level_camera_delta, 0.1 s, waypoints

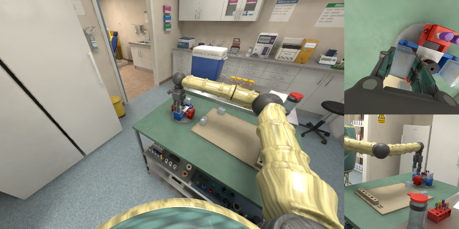R 47 525 708, 1 100 0, 56 0 83, 39. Base. Head -12 40. Camera 649, 0 64 77, 100 0 0

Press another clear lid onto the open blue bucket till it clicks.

R499500501499500498485 B500500500 E505500
